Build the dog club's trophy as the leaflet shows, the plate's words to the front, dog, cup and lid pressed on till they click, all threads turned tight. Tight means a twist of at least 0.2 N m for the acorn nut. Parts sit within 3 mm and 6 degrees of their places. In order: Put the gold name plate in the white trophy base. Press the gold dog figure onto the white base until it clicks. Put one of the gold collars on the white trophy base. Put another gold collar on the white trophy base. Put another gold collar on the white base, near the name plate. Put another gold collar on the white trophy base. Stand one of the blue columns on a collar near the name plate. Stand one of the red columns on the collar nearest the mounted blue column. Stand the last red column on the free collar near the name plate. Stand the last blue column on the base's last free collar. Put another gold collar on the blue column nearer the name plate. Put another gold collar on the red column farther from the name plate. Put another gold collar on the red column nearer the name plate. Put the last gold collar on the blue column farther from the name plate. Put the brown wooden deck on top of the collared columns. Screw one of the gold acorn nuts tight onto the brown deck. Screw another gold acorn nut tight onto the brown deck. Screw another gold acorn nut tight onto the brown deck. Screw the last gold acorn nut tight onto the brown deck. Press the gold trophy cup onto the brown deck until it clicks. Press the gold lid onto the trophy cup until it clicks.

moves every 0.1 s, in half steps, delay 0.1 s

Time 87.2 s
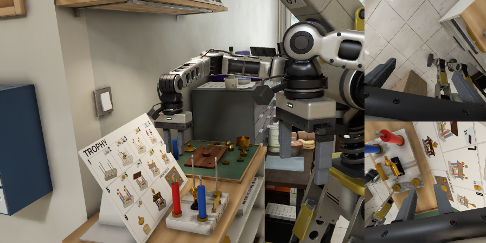C514 R490589502499600499411500545034e527526562 L550560389500600500482500598110e614521358

R499506605
R501508606
R501508606501500498503e542502568
R501508606
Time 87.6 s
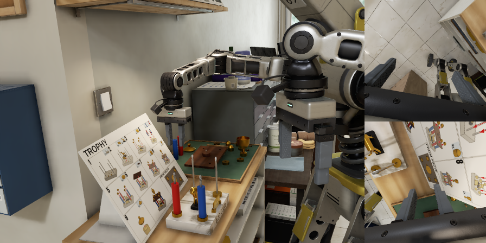C514 R490591526500600499411500545034e535528580 L550560389500600500482500598110e614521358

R501506606
R501508606
R499508605502500501500
R499508605
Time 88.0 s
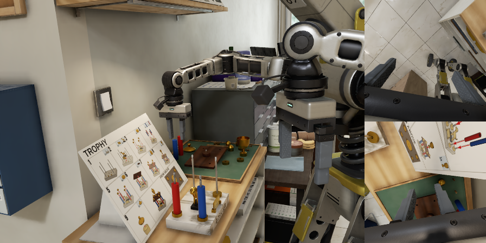C514 R491593549500600499411501545037e545529593 L550560389500600500482500598110e614521358

R501506606e544502537
R501506606
R499506605
R501508606
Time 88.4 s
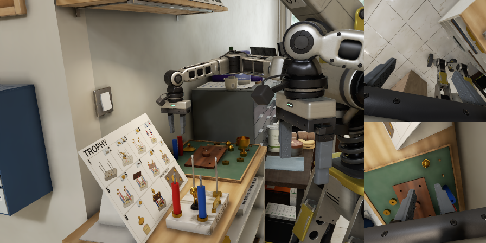C514 R491594572500600499411500545037e555531602 L550560389500600500482500598110e614521358

R501508606
R501508606
R500508599
R500506588
